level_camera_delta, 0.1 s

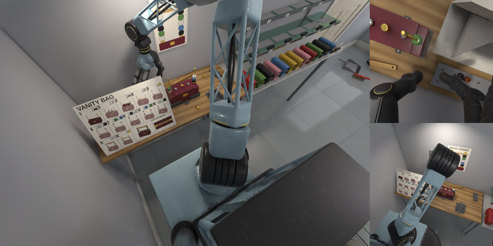R -174 634 664, 11 99 -9, -69 1 -73, 34, tips 0 -30 175, 30 125 157, 0 27 178, -30 125 157. Camera 800, 0 86 51, 100 0 0

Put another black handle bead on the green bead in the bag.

R444524482500474499501t500500500i500500500m500500499r500499501
